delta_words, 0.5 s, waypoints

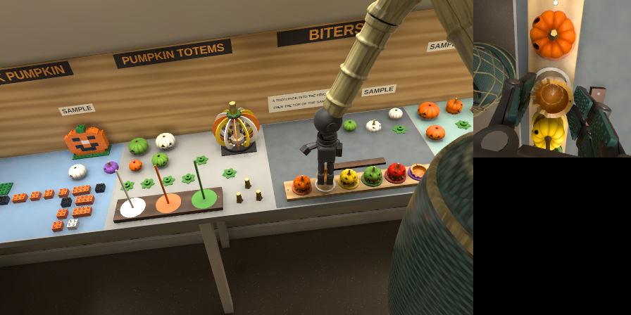R 193 981 963, 0 100 0, 17 0 98, 58. Base. Camera 1054, -8 67 74, 99 12 0

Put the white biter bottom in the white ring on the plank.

R right 2 down 13 near 2 tipaway 0 close 5 B500500500
